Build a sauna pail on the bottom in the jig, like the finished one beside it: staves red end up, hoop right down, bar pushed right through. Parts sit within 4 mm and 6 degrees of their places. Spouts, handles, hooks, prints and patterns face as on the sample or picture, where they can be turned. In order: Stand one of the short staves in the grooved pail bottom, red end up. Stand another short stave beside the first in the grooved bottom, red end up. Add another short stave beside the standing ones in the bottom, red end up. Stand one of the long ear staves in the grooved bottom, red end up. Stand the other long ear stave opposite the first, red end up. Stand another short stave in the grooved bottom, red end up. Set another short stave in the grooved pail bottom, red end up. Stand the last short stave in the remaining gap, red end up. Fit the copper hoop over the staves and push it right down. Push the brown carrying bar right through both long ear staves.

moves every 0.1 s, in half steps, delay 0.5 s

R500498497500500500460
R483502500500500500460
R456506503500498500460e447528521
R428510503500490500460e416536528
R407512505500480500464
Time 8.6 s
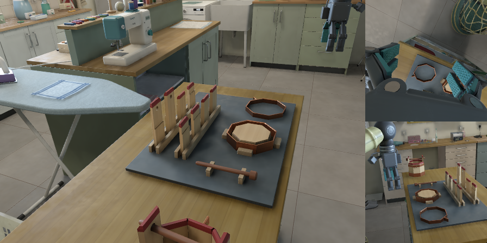C529 R625571500500600500473500404112e740550510

R397516504500472500500
R387516503501468501500
R378516503503466500500
R373516504503464500500
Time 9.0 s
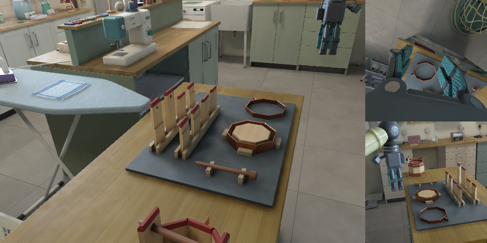C529 R619571500500600499474499403065e735553512

R371518505501462501500
R376518506501462501500e381522495
R376518506501462501500e379524488
R376518506501460501500e386510483
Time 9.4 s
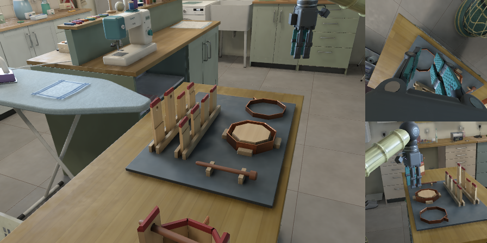C529 R596575502500600499495499400033e711560518

R377518505501460501500e403472483
R379516506502458504500
R379514506502454504500
R374520508501450501500
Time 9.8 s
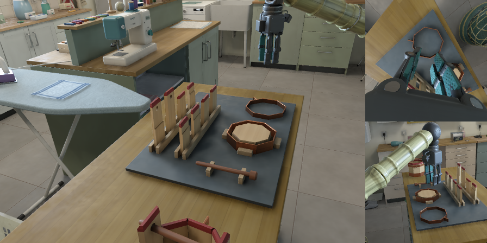C529 R569579503501600499522499403033e683565518

R373518509503450503500
R377516508502446504500
R388514507502446504500e411438452
R411514507503454503500e429444458
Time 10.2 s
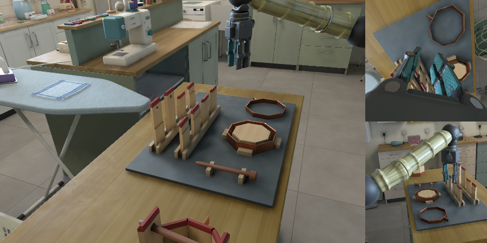C529 R543582505501600499551499414033e660562514

R439506506503464503500e451476467
R470506502e473504482
R492502503502494504500e496500499
R501500501
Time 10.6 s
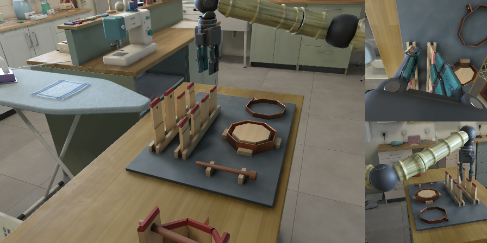C529 R516587506501600499580498440033e636559505

hold
R500498497500500500500
hold
R496512499
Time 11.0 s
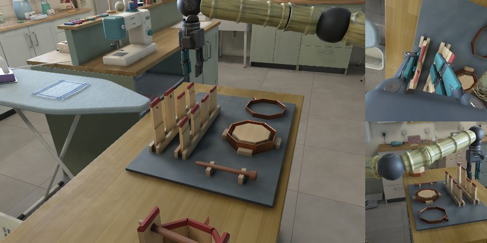C529 R505588507501600500591499458033e623551497

R490528496
R484544493500498500500
R486552495e493528496
R493552496
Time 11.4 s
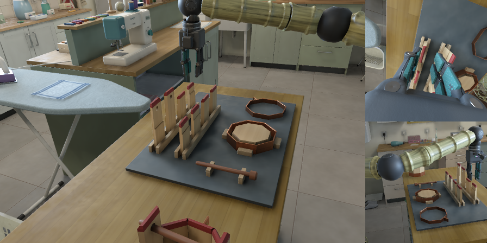C529 R505588507500600500591500458033e624551498

R499546499500500500466
R500528500
R501510499
hold
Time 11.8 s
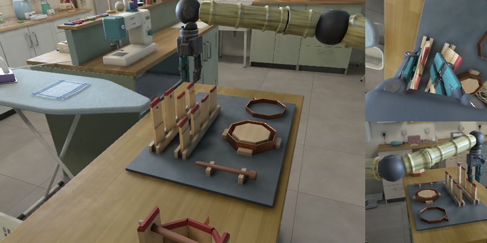C529 R503595507500600500591500459033e622553497

hold
R499484499
R499460499
R501428496e498472496
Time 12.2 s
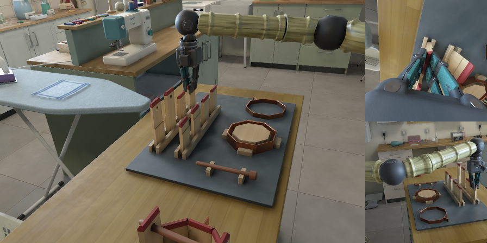C529 R502604507500600500591500459009e622558497

R508402491e503464497
R516392480e510460501
R530396465500498500500e521446509
R548412449500488500500e544438520
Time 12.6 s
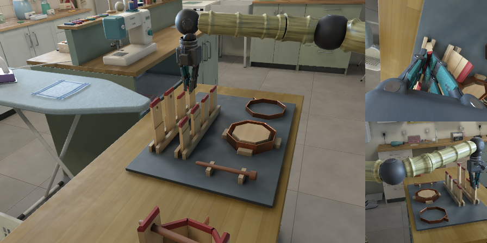C529 R502602507500600500591500459008e622557497

R566428436500476500500e562440528
R580454427499466499500e566464532
R586478424499462499500e573472533
R587504425499460499500e576484533
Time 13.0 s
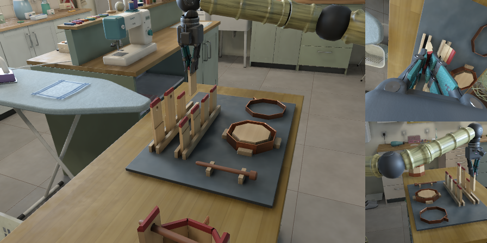C529 R504582504499600500591501459008e622550496

R590520425497458497500e570500531
R590536428497458497500e566518529
R586548433499460499500e560526527
R584554434499464499500e557528524
